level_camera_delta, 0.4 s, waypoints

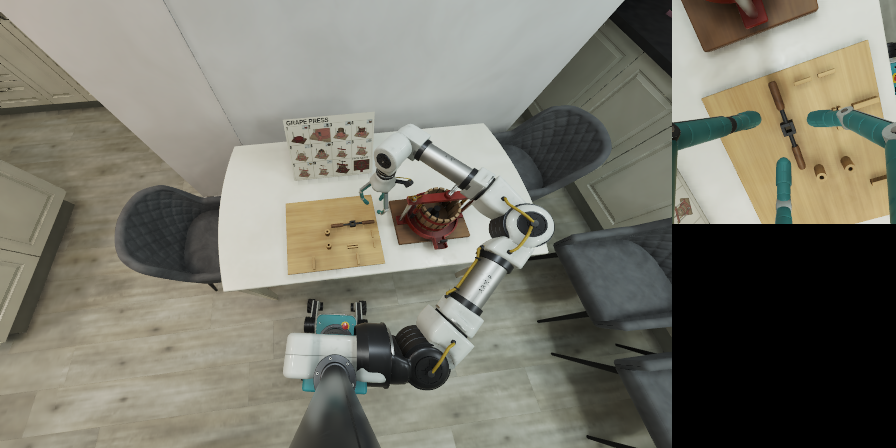R 152 777 414, 1 100 0, -67 0 -74, 50, tips 0 -31 200, 27 16 199, -27 15 199. Base. Camera 1772, 0 92 39, 100 0 0

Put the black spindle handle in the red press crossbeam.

R439588506500440500501t500500500i500500500m500500500 B500499500
